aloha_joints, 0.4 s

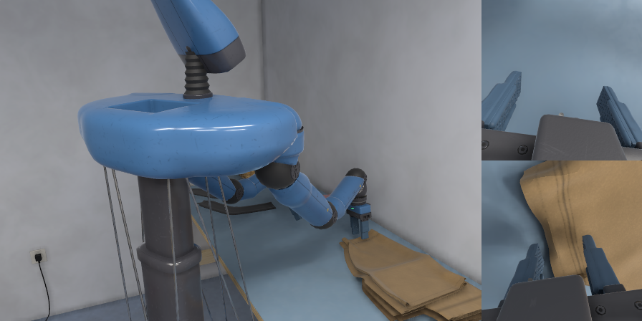R joints -6 44 58 -6 -103 34, 670 -180 40, -2 -11 -99, -49 -87 11, 49. L joints -3 44 56 35 -100 -86, 665 63 68, -5 -56 -83, -100 9 0, 93. Torso joints 627. Base. Camera -759 -823 788, 73 63 -28, 64 -76 -5
[-0.046, 0.765, 0.979, 0.608, -1.741, -1.508, 0.99, -0.102, 0.765, 1.006, -0.112, -1.799, 0.588, 0.52, 0.627, 0.000, 0.000, 0.000]

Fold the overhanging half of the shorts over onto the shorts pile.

[-0.046, 0.765, 0.979, 0.608, -1.741, -1.508, 0.99, -0.086, 0.763, 0.962, -0.082, -1.774, 0.590, 0.68, 0.627, 0.000, 0.000, 0.000]
